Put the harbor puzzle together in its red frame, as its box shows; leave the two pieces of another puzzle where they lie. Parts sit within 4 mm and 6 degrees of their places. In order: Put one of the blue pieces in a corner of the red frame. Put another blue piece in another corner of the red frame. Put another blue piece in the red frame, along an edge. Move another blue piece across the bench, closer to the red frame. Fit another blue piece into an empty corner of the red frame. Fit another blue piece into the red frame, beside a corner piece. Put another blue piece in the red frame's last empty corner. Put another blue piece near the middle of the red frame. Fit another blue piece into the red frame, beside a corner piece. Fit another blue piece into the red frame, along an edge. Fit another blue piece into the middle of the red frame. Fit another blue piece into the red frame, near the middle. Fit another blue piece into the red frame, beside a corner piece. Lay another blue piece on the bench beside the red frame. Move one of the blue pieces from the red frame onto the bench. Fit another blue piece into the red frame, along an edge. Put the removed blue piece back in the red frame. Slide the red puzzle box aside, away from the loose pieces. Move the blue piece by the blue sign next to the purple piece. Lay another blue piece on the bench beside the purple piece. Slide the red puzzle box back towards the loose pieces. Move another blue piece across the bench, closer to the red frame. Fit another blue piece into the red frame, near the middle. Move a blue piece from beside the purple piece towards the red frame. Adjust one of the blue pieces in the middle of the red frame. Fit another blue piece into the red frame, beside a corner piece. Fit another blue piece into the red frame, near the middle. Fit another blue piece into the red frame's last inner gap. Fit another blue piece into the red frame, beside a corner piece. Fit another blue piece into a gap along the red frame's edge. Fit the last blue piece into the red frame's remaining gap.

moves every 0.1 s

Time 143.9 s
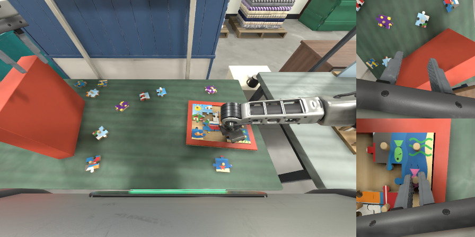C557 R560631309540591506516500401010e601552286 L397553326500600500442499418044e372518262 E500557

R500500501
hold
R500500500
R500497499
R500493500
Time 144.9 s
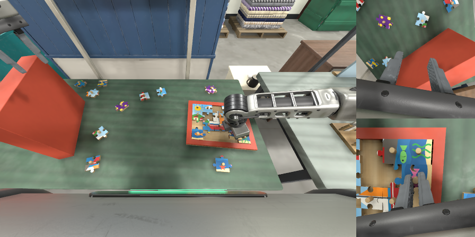C557 R560621309540591507516500401010e603547286 L397553326500600500442499418044e372518262 E500557

R500490500
hold
R500499500
hold
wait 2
R499502500500501500500
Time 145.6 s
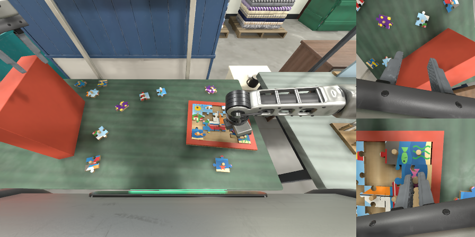C557 R560619309540591506515500401010e604546286 L397553326500600500442500418044e372518262 E500557

R499512499
R499521499500501500500
R500521500
R500515501
R500508500
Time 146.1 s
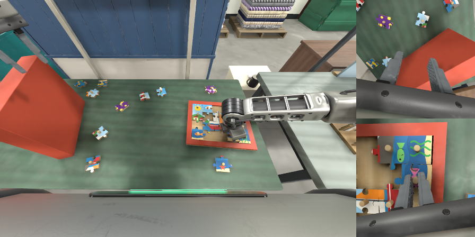C557 R560627309541591506514500401010e602550286 L397553326500600500442499418044e372518262 E500557

hold
R500501500
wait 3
R500500499
R501501498
R501502498
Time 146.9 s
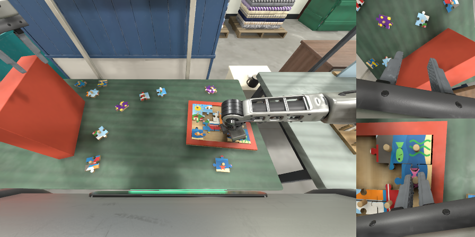C557 R560628308540591506514500401010e602550286 L397553326500600500442499418044e372518262 E500557

R500502499
R500503500
R500504501
R500505501
R500505500
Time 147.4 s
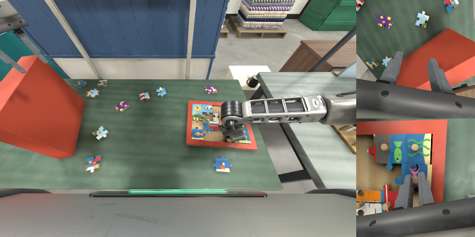C557 R560629308541591506514500401010e602551286 L397553326500600500442500418044e372518262 E500557

R501507500
R501507500
R502506500
R502506500500500501500
hold
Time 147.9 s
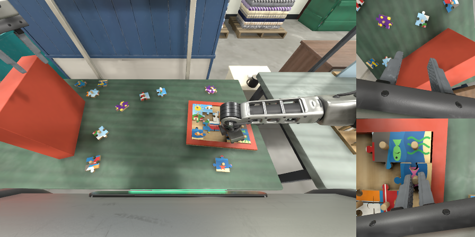C557 R560630308540591506514500401010e601552287 L397553326500600500442500418044e372518262 E500557

hold
R502499500
R502494500
R501490500
R500490500
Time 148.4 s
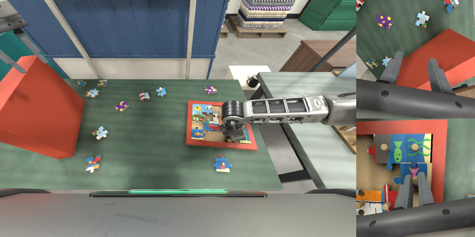C557 R560628308540592506514500401010e602551286 L397553326500600500442499418044e372518262 E500557

R500494500
R500497500
hold
hold
hold
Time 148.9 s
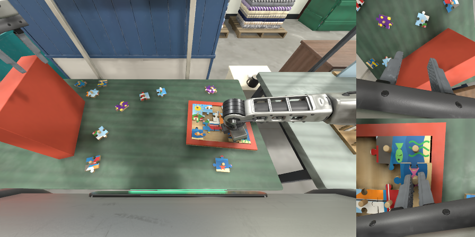C557 R560627308540592506514500401010e603550286 L397553326500600500442500418044e372518262 E500557

R500504500498501511500e512493489
R499506501497502520500
R500503501498502516500
hold
R499500500
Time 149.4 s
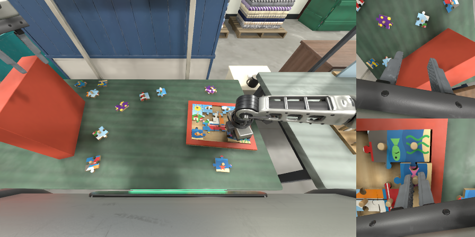C557 R560628308521598503512500401010e609548279 L397553326500600500442500418044e371518262 E500557

hold
hold
R500502500
R499504500
R499504500
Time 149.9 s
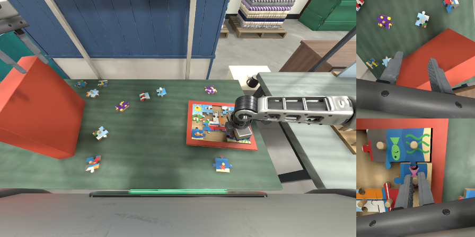C557 R560629308522598503512500401010e609548279 L397553326500600500442499418044e372518262 E500557

R500504500
R500505500
R500506500
R501507500
R502508500
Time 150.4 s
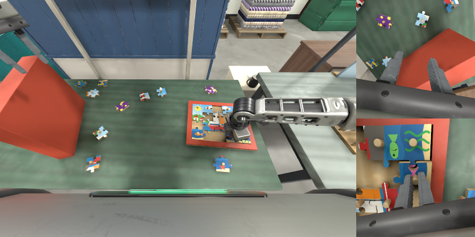C557 R559631308521598503512500401010e608549280 L397553326500600500442500418044e372518262 E500557

R503506500500500500500
R503506500
hold
hold
R503500500
R503495500
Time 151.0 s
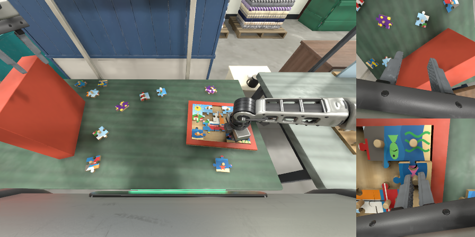C557 R559631308521598503513500401010e608549280 L397553326500600500442500418044e372518262 E500557

R502491500
R500490500
R499493500
hold
hold
hold
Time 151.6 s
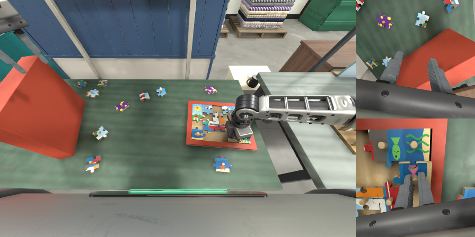C557 R560628308521598503512500401010e609548279 L397553326500600500442499418044e372518262 E500557

R500494500
R500487500500498500500
R496481498500487500500
R491480494500473500500
R487483492500461500500e503488500 L500500500
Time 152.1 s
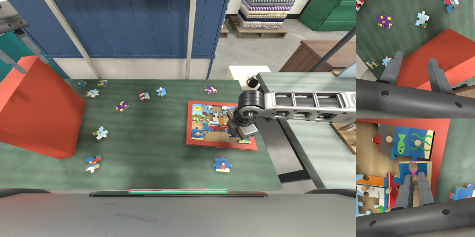C557 R558622308521598506525500403010e611545278 L397553326500600500442499418044e372518262 E500557

R485489490500455500500
R484493491500452500500
R485496491500452500500
R486497491500452500500e504493495
R486498491500452500500e504490496
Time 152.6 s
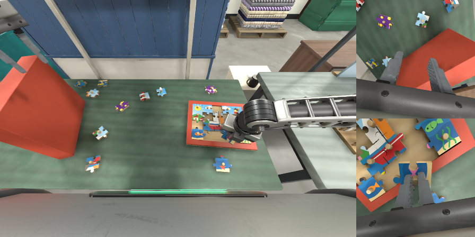C557 R550617302508598520593500462010e613541277 L397553326500600500442500418044e372518262 E500557

R486498492500451500500
R487498492500451500500
R487498492500452500500
R488499492500452500500e501491498
R488499493500451500500e500488501
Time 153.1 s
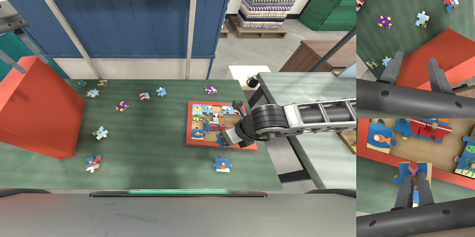C557 R543616298489598519588500548010e615536274 L397553326500600500442499418044e372518262 E500557

R488499492500451499500
R488499492500451500500
R488500492500451500500
R489500493500451500500e490489515
R489500492500451499500e489496515
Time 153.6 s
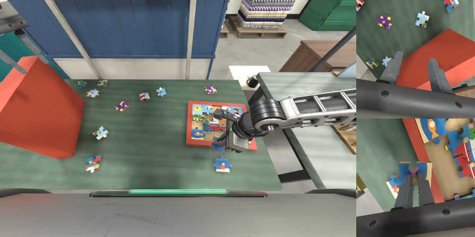C557 R536616294479598504517500599010e612531279 L397553326500600500442499418044e372518262 E500557

R489500492500452500500e487501515
R489500492500452500500
R489500493500451500500
R489500492500451500500
R488501492500451500500
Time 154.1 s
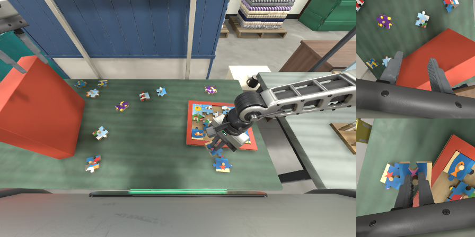C557 R531616290484598486434500575010e604530288 L397553326500600500442499418044e372518262 E500557

R488501492500451500500e470494525
R488501492500451500500
R489501492500451500500
R488502492500451500500
R487502491500452500500
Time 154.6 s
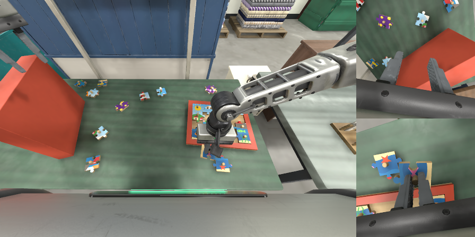C557 R524616285501598479400500495010e587528301 L397553326500600500442499418044e372517262 E500557

R486502491500452500500e459497518
R486503491500452500500
R484504490500452500500
R483506489500453500500
R483508490500463500500
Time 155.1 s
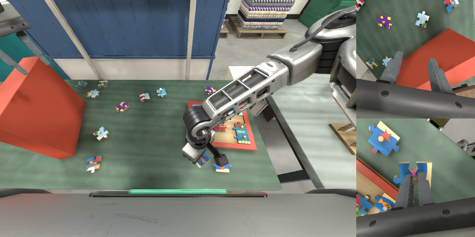C557 R516619280517598487440500420010e565530308 L397554326500600500442499418044e372518262 E500557

R486512491500475500500
R492514494500487500500
R497513498
R500508500
hold
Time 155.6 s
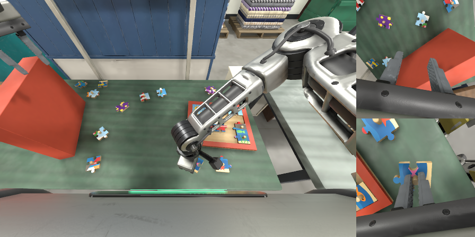C557 R512625278520598492461500408010e556534310 L397554326500600500442499418044e372518262 E500557

hold
R500500500
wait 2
R500517501505500510500
R500531501509500519500
R501525498506500516500
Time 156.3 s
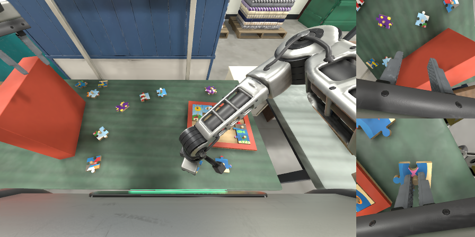C557 R512630278511599497461501408010e562539309 L397554326500600500442500418044e372518262 E500557

R500512498
R499505500e504508498
R499503500e504508498
hold
R501501500
